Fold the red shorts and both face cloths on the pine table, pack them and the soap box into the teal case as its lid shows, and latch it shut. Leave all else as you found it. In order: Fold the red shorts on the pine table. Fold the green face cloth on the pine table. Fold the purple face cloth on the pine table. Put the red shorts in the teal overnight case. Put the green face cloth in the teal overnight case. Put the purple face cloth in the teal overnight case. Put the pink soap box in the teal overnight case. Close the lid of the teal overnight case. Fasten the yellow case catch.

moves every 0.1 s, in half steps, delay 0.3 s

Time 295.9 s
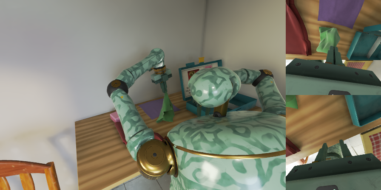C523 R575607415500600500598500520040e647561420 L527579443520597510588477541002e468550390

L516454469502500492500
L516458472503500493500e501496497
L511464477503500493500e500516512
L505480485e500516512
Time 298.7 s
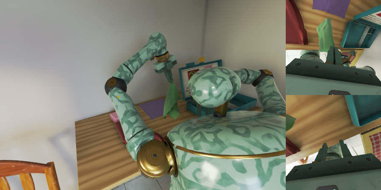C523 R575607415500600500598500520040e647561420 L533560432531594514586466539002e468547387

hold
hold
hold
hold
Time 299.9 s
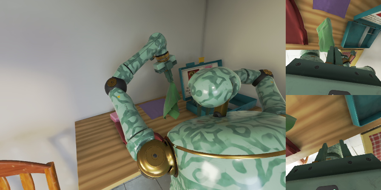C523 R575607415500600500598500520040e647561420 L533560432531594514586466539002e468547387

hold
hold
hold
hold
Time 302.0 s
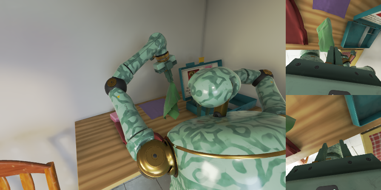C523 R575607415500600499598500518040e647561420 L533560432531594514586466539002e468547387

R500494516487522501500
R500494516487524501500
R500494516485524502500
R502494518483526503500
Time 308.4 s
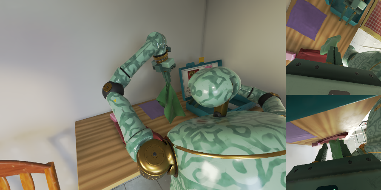C523 R569605443426558466542500409040e663593417 L529558426528594520565497424002e464551388

hold
hold
hold
hold
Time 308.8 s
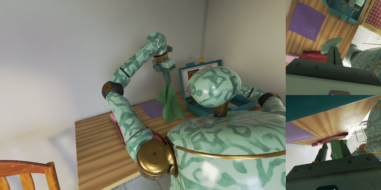C523 R569605443426558466542500409040e663592417 L529558426527594521560500420002e464551388

hold
hold
hold
hold
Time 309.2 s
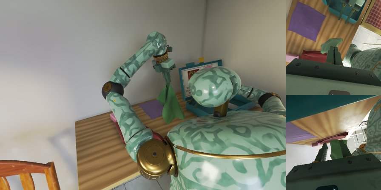C523 R569605443426558466542500409040e663593417 L529558426527594521560500420002e464551388

hold
hold
hold
hold
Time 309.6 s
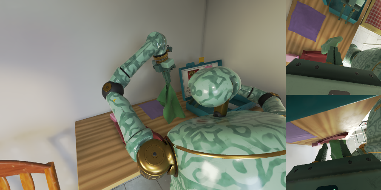C523 R569605443426558466542500409040e663592417 L529558426527594521560500420002e464551388

hold
hold
hold
R501492486500506500503
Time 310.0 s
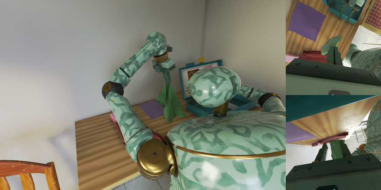C523 R569605443426558466542500409040e663592417 L529558426527594521560500420002e464551388

R503486475500514500505
R505484469500518500500
R502484466499518498503
R500484465501522497500
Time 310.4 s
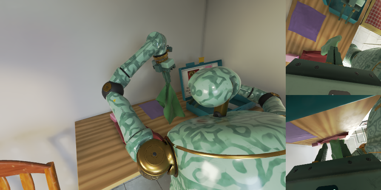C523 R569604442425558467540500408041e664593416 L529558426527594521560500420002e464551388

R497484464501524497500
R494484464501524497500
R494488466501526497505
R491492470501528497500
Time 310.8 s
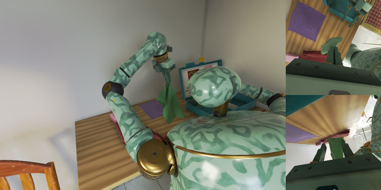C523 R570602436423559476528499404048e671592411 L529558426527594521560500420002e464551388

R486492473500528496500
R483494475498528497500
R480496479499528498500
R480496482501528497500
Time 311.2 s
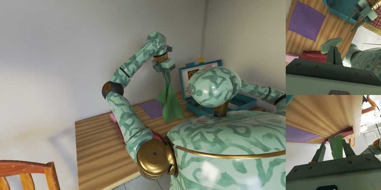C523 R568599428421561495506500400053e675589407 L529558426527594521560500420002e464551388

R477498486501528497503
R471500487501522497500
R468504489499516498500
R465514493
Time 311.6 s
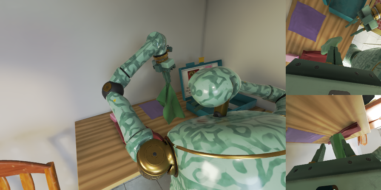C523 R564598424423563512484499401053e674586408 L529558426527594521560500420002e464551388

R464522499500502500500
R466524502
R468522505e472504519
R473520505
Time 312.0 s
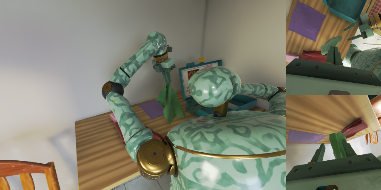C523 R558599422426564521472499404056e667584414 L529558426527594521560500420002e464551388

R476518503
R487510501
R496502500
hold
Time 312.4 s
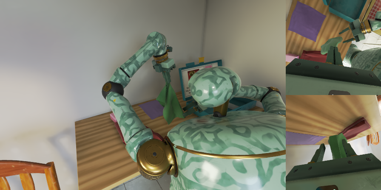C523 R550605424427564521472500404056e661585419 L529558426527594521560500420002e464551388

hold
hold
R500498500500500500474
hold
hold
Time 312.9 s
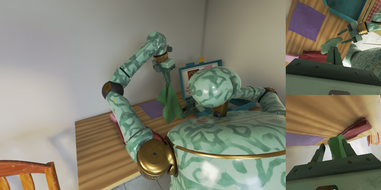C523 R548607424427564521472500404056e659586420 L529558426527594521560500420002e464551388

R501498497
R501498497500500500490
R501498497500500500490
R500500500500500500492
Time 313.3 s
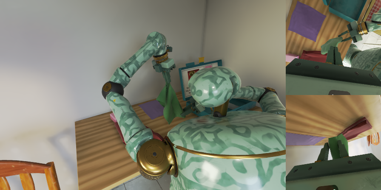C523 R548607424427564521472500404030e659586420 L529558426527594521560500420002e464551388

hold
hold
R501498497
R501498497500500500494
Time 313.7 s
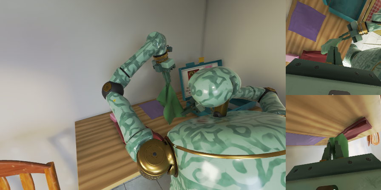C523 R548607424427564521472500404012e659586420 L529558426527594521560500420002e464551388

R499498498500500500494
hold
hold
hold
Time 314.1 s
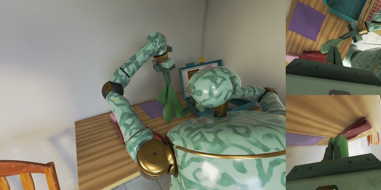C523 R548607424427564521472499404005e659586420 L529558426527594521560500420002e464551388

R502500499500500500490
hold
hold
hold
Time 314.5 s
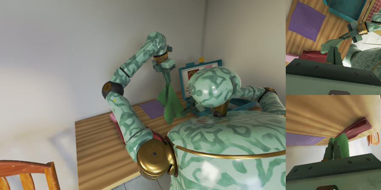C523 R548607424427565521472499404002e659586420 L529558426527594521560500420002e464551388

hold
R505498504502498496500 L496502500500502500500
R509496511502494492500 L489504502e491498494
R509496515500492488500 L487506501500504500500e487498489
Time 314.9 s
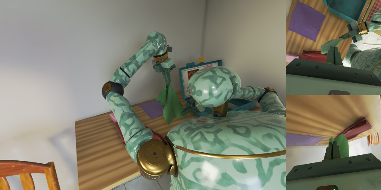C523 R548607424427565521472499404002e659586420 L529558426527594521560500420002e464551388

R509496515502492487500 L486506499e488498491
R510498517502492487500 L484508500498502501500e489500493
R512496516502490487500 L484508500498504501500e490502495
R513496518501490486500 L485510502499504503500
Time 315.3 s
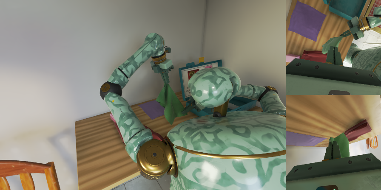C523 R550606427430569518477502403002e659584420 L527560426528594520558500419002e462551387

R513494520501490486500 L483512503
R513494520502488485500 L482512502500504500500
R513492520502488485500 L482514502498504501500
R511492522501488483500 L483516503499504503500
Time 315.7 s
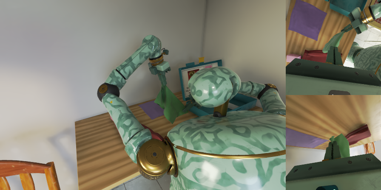C523 R552606430435575514483504402002e658581420 L524562427527594519556500417002e459551385

R512492523501488483500 L485518502499504503500
R512492523503488482500 L483518503499504503500
R514492522503488482500 L483520503499504503500
R511492522501488483500 L483522503500504500500
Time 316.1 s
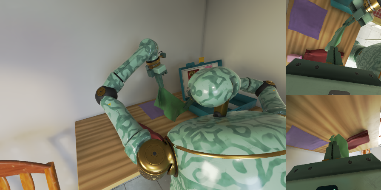C523 R555604435443582509493506400002e655576421 L520565428527595517554500416002e457554385

R510492524501488483500 L485524502500504500500
R509492523503486482500 L486526504499504503500
R511492522503488482500 L486526504499504503500
R509490523503488482500 L486528504499504503500
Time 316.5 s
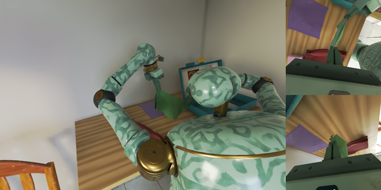C523 R557603441455589504505507400002e651571422 L516571429526595516551500414002e454558385

R506490522503488482500 L488528503499504503500
R506492522501488483500 L489528505499504503500
R506492522501488483500 L489528505498504501500
R505492520501488483500 L489528505498504501500e493528504
